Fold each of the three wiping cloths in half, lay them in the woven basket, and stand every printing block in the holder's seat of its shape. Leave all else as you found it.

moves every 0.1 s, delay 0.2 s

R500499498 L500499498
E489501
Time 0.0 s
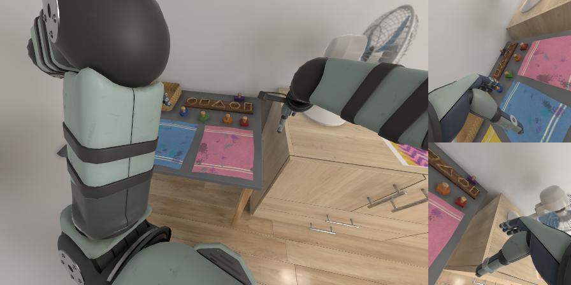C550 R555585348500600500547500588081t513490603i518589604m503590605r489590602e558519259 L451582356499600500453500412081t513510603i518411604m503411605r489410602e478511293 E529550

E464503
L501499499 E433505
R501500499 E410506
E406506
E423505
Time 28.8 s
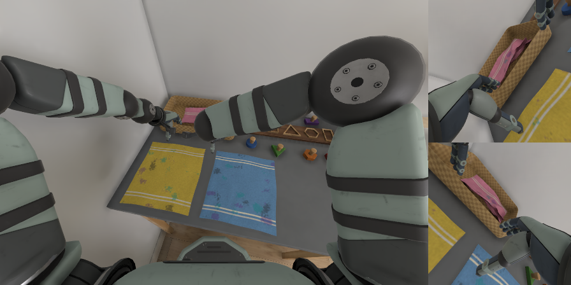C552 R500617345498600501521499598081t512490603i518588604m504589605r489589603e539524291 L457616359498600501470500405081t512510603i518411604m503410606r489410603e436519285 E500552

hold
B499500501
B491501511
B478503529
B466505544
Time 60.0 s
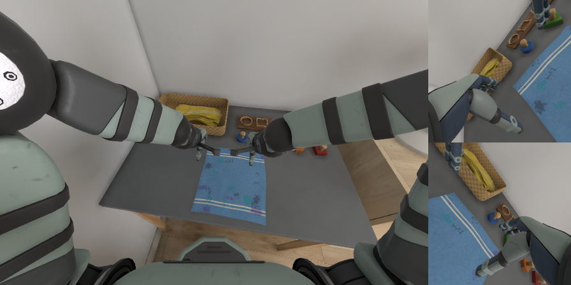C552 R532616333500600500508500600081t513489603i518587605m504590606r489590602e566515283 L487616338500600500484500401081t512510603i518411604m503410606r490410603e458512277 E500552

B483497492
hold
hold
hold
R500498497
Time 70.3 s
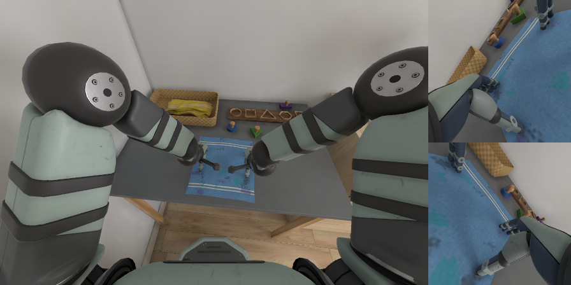C552 R532638332500600501508499600081t513489603i518587605m503589605r489590602e559529296 L487638339500600501484501401081t512510603i518411604m503410605r490410603e462526292 E500552

Rm500499500 Lt501501500m500501500
hold
Lm500501501
R500502499
Rt500503501i499500500m500497501r500498500 Lt501499500i500501500m500503501r500501500
Rm500496501 Lt500496501i500502501r500505500
R500502499499499500500t500505502i500499500m500497501r500499500 Lt500483504i499510503m500509501r500508500
Rt500506502m500498501r500497500 L499502499t501471504i499516503m500513501r500509499
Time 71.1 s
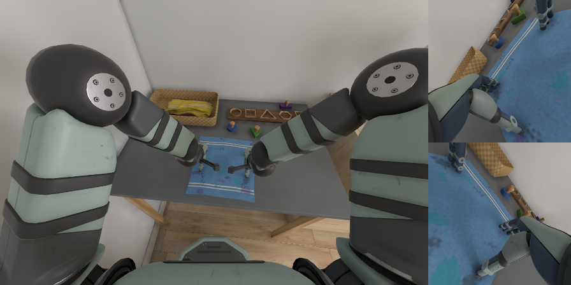C552 R532638333500600502508498600081t512489603i518587605m503590605r489589602e559529297 L487638340500600502484502401081t512511603i518412604m503410605r490410603e462527293 E500552

Rt500513503i500496501m500496501r500494500
Rt500523503i500491502m501493501 L499503498499501500500t502468501i500516502m500513501
R500503499499499500500t501535502i499484503m501489501 Lt502471499i500514501m500509500r500502500
Rt501537500i500484502m501488501 Lt502472498i500513500m500507500r500502500
Rt502534498i500486501m500490500r500499500 Lt502475496i500511499r500503500
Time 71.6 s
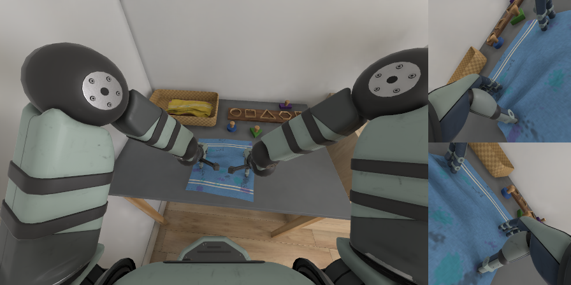C552 R532638333500600501506499600077t512495605i517582606m503588605r489583602e559529297 L487637339500600501483501401058t512495607i517425607m503423606r490420602e461526293 E500552

Rt502529496i500489500m500493500r500498500 Lt502478495i500509498m500503499r500503500
R501505503t502525496i500490500m500495500r500496500 L500505502500501500500t502480495i500507498m500504499r500504500
R501505503500499500500t503532489i500478495m500483498r500494500 L500505502t503473489i500521494m500520497r500506500
R501505500t502519493i500484496m500486498r500493500 Lt501488495i500516496m500518498r500507500
Rt500502498i500491497m500492499 Lt500500499i500509498m500511499r500504500
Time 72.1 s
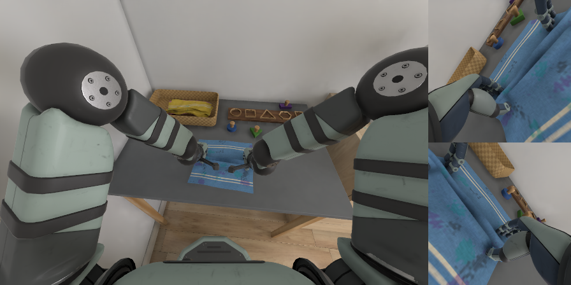C552 R532637333500600501506499600033t513526604i517568607m504575606r490580602e560529297 L487637340500600501483501402023t514470603i517437606m503431605r490425602e461526293 E500552

Rt499488504i500495499m500497500r500491500 L499503494499501500500t499512504i500502500m500501501r500508501
R500503493499499499500t498477506i500501500m500502501r500492500 Lt498522505i500494501m500492502r500506500
Rt499482504i500497500m500499501r500490500 Lt499515504i500498501m500496502r500510500
R500503497498499500500t499485502i500499500m500503501r500497500 L499503497499501501500t499513502i500496501m500494501r500503500
Ri500497500m500500501r500497500 Li500498501r500503500
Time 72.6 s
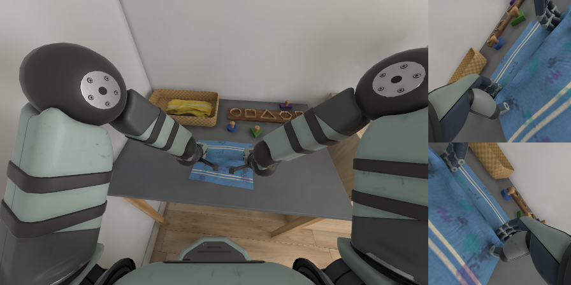C552 R532638333500600502504498600027t513526603i518566605m504563605r490568602e560529296 L487637340501600502482502402020t513474603i517441605m503442604r490435602e461526292 E500552

R500504497t499484501i500501500m500504500r500502500 Lt499511501i501494500m501492500r500497500
Rt499486501i500498500m500502500r500499500 L499503497498501500500t499509502i501496501m501495501r499500500
R500504497499499500500t499485501i500499500m500504500r500501500 Lt499512501i501492500m501493500r500497500
Rt500490501m500501500r500499500 L500503498i501494501m500496501r500499500
Rt500498501i500499500r500497500 Lt499512501i500493501
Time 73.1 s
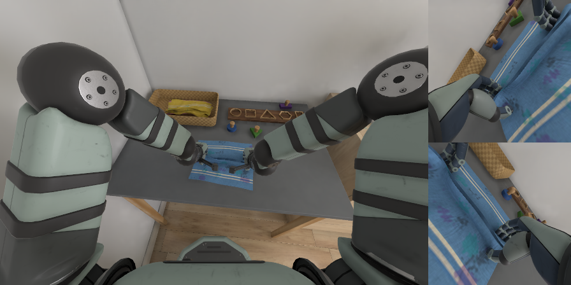C552 R532638333500600502504498600034t513519603i517565605m504565605r490565602e561529296 L487637339501600501481501402030t513480604i518439605m504436605r489437602e460526292 E500552

R500504496499499499500t500506500i500495500m500497500r500495500 L500504498500501501500t500506501i500497501r500501500
Rt501516496i500489498m500494499 Lt500500501i500501500m499503500r500502500
R500504497499499500500t502526491i500482496m500491498r500497500 L499504498499501500500t501491499i500505499m500503500r500505500
Rt503526490i500481495m500491498r500497500 Lt502479495i500512497m500506498r500505500
Ri500482496m500492499r500496500 Lt503468489i499518495m500509497
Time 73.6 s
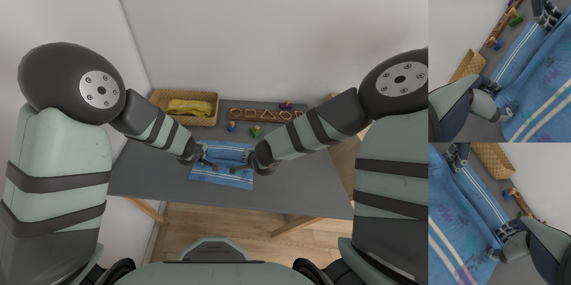C552 R532638333500600502503498600024t513526602i517564605m504562604r490561602e561529297 L487637340500600502480501402036t512484605i518437606m503435605r490437602e460526293 E500552

R500502497499499500500t501508498i499487497m500493499r500495500 L499504498500501500500t503468489i499515496m500510498r500502500
R500502497r500495500 L500503500t503478491i500511497m500508499r500504500
Rt501508497i499487496m500494499r500495500 Lt502488495i500510498m500507500r500505500
R500503497499499499500t501509497i500486496m500494499r500495500 Lt502487494i500511497m500506499r500505500
R501503497t501510495i500485495m500494498 L499502498499501500500t502486494i499513496m500506499r500505500
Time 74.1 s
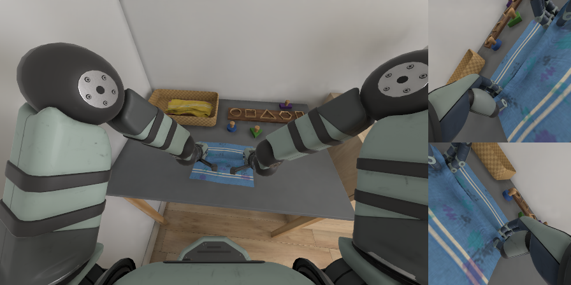C552 R532638333499600502501498600000t515542598i517554604m503554603r490555602e562529296 L487638339500600501479501402003t514462599i517450603m503444603r490443602e460527293 E500552

Rt501511495i500484495m500493498r500497500 Lt502485493i499514495m500505499r500504500
Rr500498500 Lt502484492m500505499r500504500
R500503497498499500500t501510495r500498500 Lt502484492i500515495
Rt500509496i499485495r500498500 Lt502486493i500514495r500502500
Rt500506498i499486496m501495498 Lt501487495i500513496m501503499r500502500
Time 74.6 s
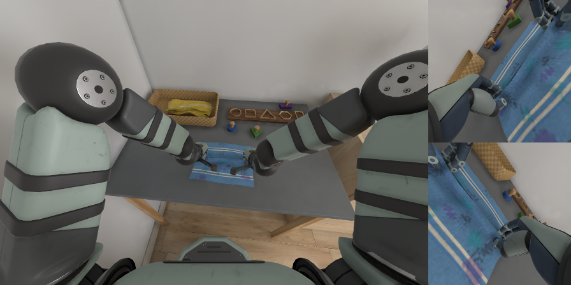C552 R532638333500600502500498600000t515542599i518554605m503552604r490550602e562529297 L487638339501600501478501403000t514462600i517449604m503449603r490450602e459527293 E500552

Rt500503500i500488497m501496499 Lt501490496i500511497m500502500
Rt499501500i500490497r500499500 L499503498499501501500t500493498i500509498
Rt499498501i500491497m500497499r500499500 Lt500496499i500508498m500501500r500502500
Rt498496502i500493498 Lt499499500i500506499
Rt498494503i500495499m500499500r500499500 Lt499501501i500504499
Lt499502501i500503499m500500501
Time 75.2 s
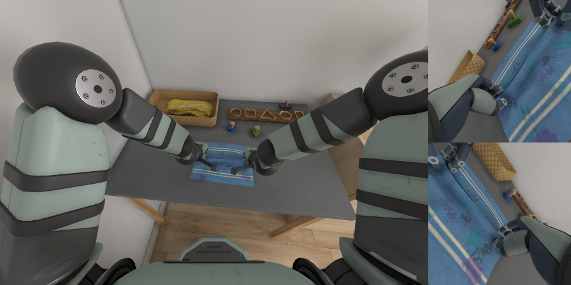C552 R532638333499600502500498600000t515541600i518553605m504552605r490548602e563529296 L487637340500600501477501403001t514463601i518451605m503449604r490453602e459526293 E500552

Rt499496502i500497499 Lt499502501i500501500m500499501
L499503497
R500503496t500502500i500494499m500499500 L499502497t500496499i500504499m500501500
R500501497t501505498i500493498m500498499 L499501497t501493497i499506498r500501500
Rt501506498
Ri499493498m500498499r500499500
hold
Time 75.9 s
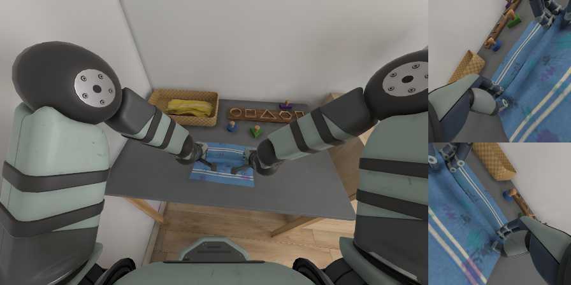C552 R532638333499600501500499600002t513536603i518551605m504550605r490547602e563529296 L487637339500600501477501403003t513466603i518451605m503450605r490454602e459526292 E500552

R499500497 L499500497
R499494497 L499494497m500502499
R499486497 L500486498500500500500
R499478498r500499500 L500478498
R499475499t501505498 L500475498
R499479499 L501479499
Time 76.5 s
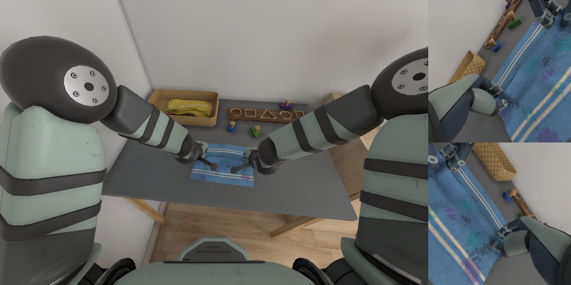C552 R532635332500600500500500600001t513536603i517549605m504550604r490546602e563526293 L487634339500600500477501403002t513465602i517452605m503450604r490455602e458524290 E500552

R499484500 L501484500
R499491500 L500491500
hold
hold
hold
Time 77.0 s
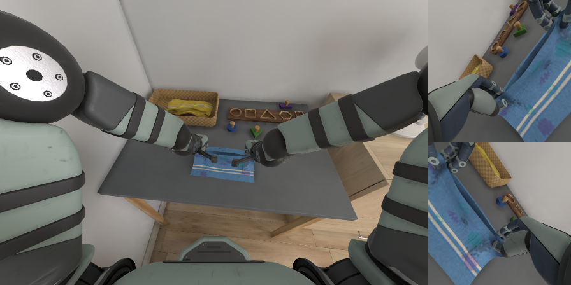C552 R531625332500600500500500600001t513536603i517549605m504550604r490545602e566520287 L488625339500600500477501403002t513465602i517452605m503450604r490455602e456518284 E500552

hold
hold
L499500499
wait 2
R500489502 L500490502
R500478506501500500500 L501479505
R501468508e511490483 L502468508501500500500
R501461510e513489480 L502460511
